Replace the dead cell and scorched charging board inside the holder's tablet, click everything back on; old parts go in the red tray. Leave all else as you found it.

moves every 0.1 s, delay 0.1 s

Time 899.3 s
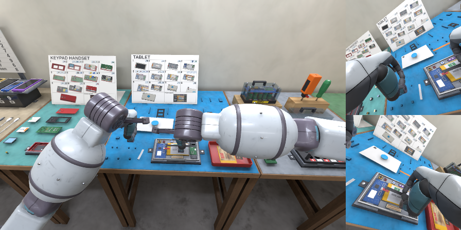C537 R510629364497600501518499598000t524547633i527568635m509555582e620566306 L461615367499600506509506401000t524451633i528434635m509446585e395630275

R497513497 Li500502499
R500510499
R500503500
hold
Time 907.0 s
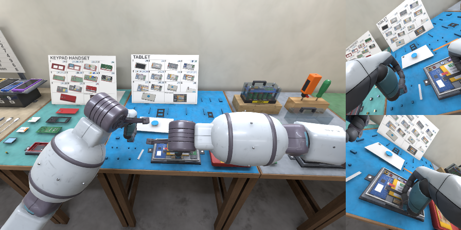C537 R508634362501600504516496599000t524547633i527567636m509555582e616569307 L461615367499600506509506401000t524451633i528434635m509446585e395630275

hold
hold
Li500502499
hold
hold
hold
hold
hold
hold
hold
hold
hold
hold
hold
hold
hold
hold
hold
hold
Li500501499
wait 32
Rt501503499i501497498m500501500
Rt500500499i500501499m500500503
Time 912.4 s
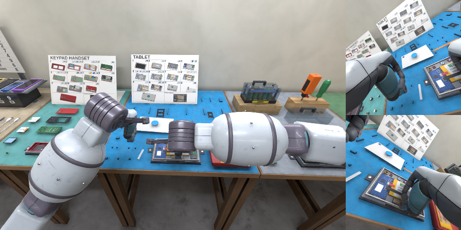C537 R508634362501600504516496599000t524547633i527567636m509555582e616569307 L461615367499600506509506401000t524451633i528434635m509446585e395630275

Rt500497500i499506500m499500508
Rt500495500i499508500
Rt500494501i499507500m500500504
Rt500497500m500500503
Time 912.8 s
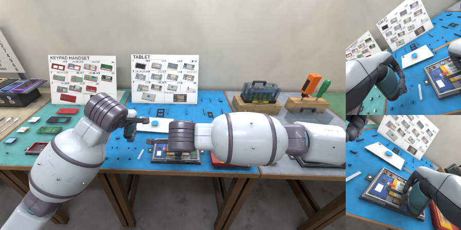C537 R508635362501600504516496599000t524544633i527573635m508555589e616569307 L461615367499600506509506401000t524451633i528434635m509446585e395630275

Rt500499500m500500503
hold
R500499500m500500502
R500497500
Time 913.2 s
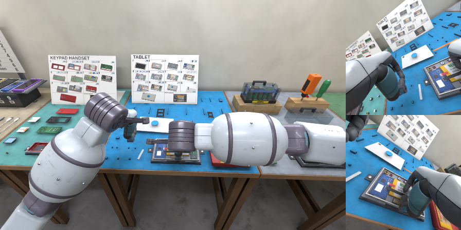C537 R508635362501600504516496599003t524542633i527576635m508554592e616569307 L461615367499600506509506401000t524451633i528434635m509446585e395630275

R500496500m500500501
R500497500
hold
hold
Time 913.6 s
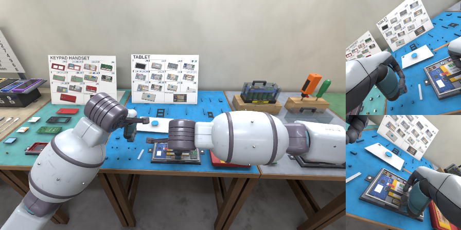C537 R508633362501600504516496599003t524542633i527576635m508554593e616568307 L461615367499600506509506401000t524451633i528434635m509446585e395630275

R501500500501502503500
R502499499502503505500t500501500i500499500
R501499499501502504500t500505500i500495500
hold
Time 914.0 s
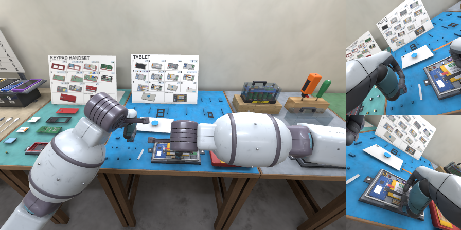C537 R509633362497600505518495598002t524542633i527575635m508554593e618569306 L461615367499600506509506401000t524451633i528434635m509446585e395630274

Ri500495500
R500501500t500503500i500495500
Rt500503500i500495500
Rt500503500i500495500
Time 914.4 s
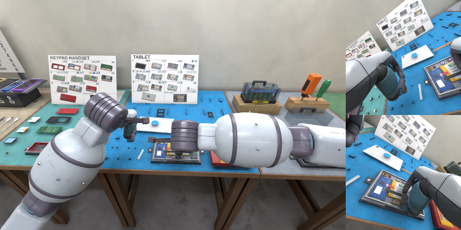C537 R509633362496600505519496598000t524547633i527568636m508554593e618570306 L461615367499600506509506401000t524451633i528434635m509446585e395630274

Rt500504500i500497500
Rt500500499i500499499
R500502500t501503498i501496498m500500498
R500504500t501502499i501497499m500499496
R500506500
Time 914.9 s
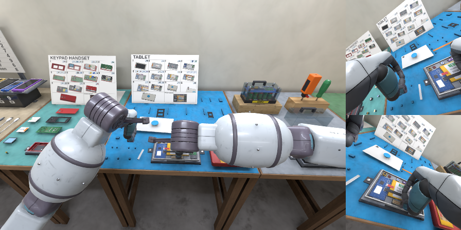C537 R509634362496600505519496598000t524549633i528566635m508554592e618570305 L461615367499600506509506401000t524451633i528434635m509446585e395630275

R500507500i500498499m500500496
R500508500t500502499m500500497
R500509500i500498499m500501497
R500511500t501503499i501497499m500500497e499501500
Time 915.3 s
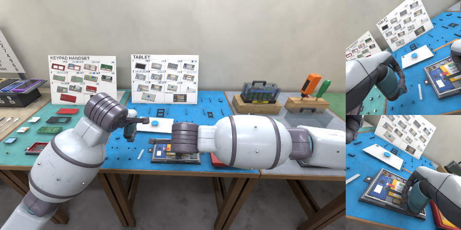C537 R509635363496600506519495598000t524549633i528565634m509554587e618571306 L461615367499600506509506401000t524451633i528434635m509446585e395630275

R500512500m500500496
R500512500i500497500
R500511500m500501497
R500507500m500501498
